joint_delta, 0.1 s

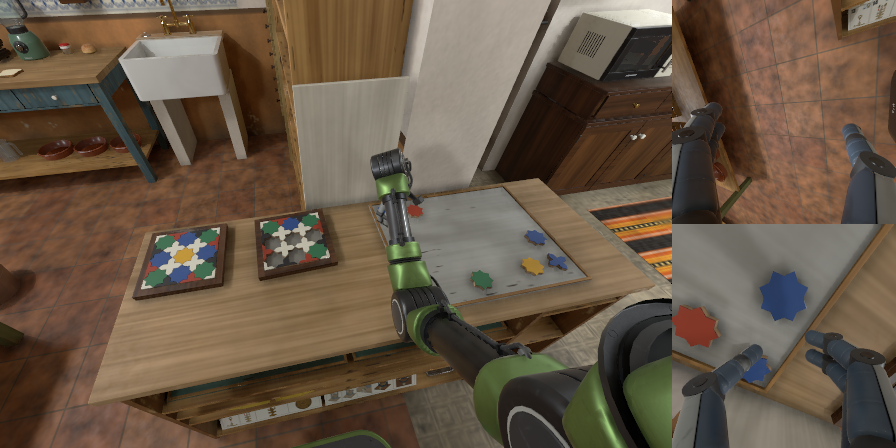R joints 4 35 85 -29 -92 -139, 682 -316 865, -1 1 -100, -59 81 2, 46, tips 0 -32 145, 12 31 147, -12 31 147. L joints 73 -20 119 0 -112 -1, 166 492 650, 13 42 -90, -27 -85 -44, 126, tips 0 75 145, 12 -74 147, -12 -74 146. Torso joints 494. Base. Head -12 47. Camera 111 -16 1499, 66 -14 -73, -21 -98 0

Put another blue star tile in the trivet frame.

R594487524519506465500t500500500i500500500m500500500 L500500500500500501500t500500500i500500499m500500500 B500500500
